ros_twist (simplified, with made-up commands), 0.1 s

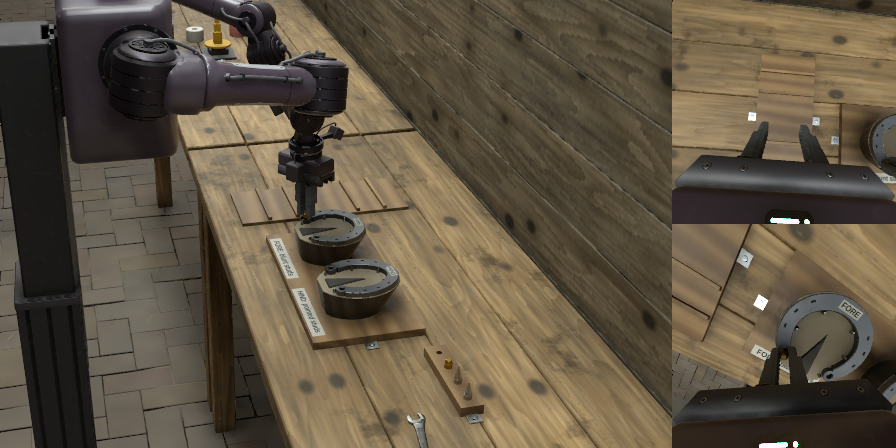R 404 120 98, 0 -1 -100, 61 -79 1, 12. L 459 348 169, 43 -1 -90, 0 -100 1, 44. Camera -25 -1727 1029, 23 86 -45, 97 -25 2

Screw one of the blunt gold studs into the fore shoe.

right_twist: {linear: {x: 0.000, y: -0.001, z: 0.000}, angular: {x: 0.09, y: 0.00, z: -2.00}}
right_gripper: {position: 0.000}
left_twist: {linear: {x: 0.000, y: 0.000, z: 0.000}, angular: {x: 0.00, y: 0.00, z: 0.00}}
left_gripper: {position: 0.044}
